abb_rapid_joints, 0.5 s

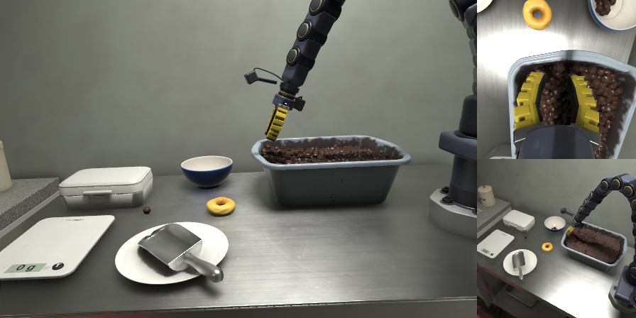R joints 26 10 1 30 39 5 117, 400 -153 179, 38 -1 -92, -1 -100 0, 30. Camera 481 594 330, 0 -96 -28, -100 1 -4
MoveAbsJ [25.7,9.6,0.6,30.1,38.7,4.5,117.4], vmax, fine, tool0;
g_MoveTo 30.1;

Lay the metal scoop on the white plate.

MoveAbsJ [8.4,13.5,14.8,26.3,35.9,-1.3,109.8], vmax, fine, tool0;
g_MoveTo 28.4;
